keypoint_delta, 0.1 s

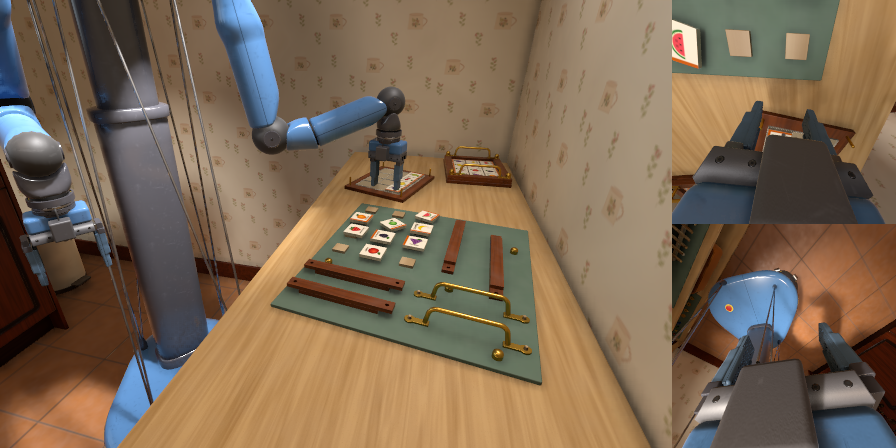R -500 397 606, 0 100 0, -77 0 -63, 94. L 144 368 1005, 1 100 0, -86 0 51, 58. Base. Camera 1233, 0 44 90, 100 0 0

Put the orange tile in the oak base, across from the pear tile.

R500500500 L473501452499501496501500500 B500500500
